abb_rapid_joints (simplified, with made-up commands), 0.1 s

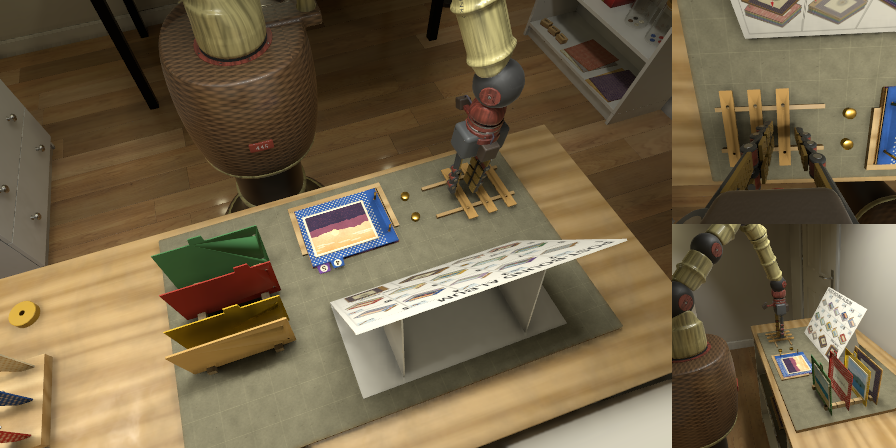R joints -43 50 -3 105 0 28 41, 467 414 61, 0 0 -100, 4 -100 0, 34. Torso joints 287. Base. Camera 943 12 831, -51 11 -85, 28 96 -4
MoveAbsJ [-43.5,49.5,-2.7,104.8,-0.1,27.8,41.0], v10, fine, tool0;
g_MoveTo 34.0;
Set_torso [287.2];
Set_base [0.0,0.0,0.0];

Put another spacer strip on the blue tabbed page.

MoveAbsJ [-43.5,51.2,-2.0,104.0,-0.1,26.2,41.1], v150, fine, tool0;
Set_base [0.0,-0.1,0.0];
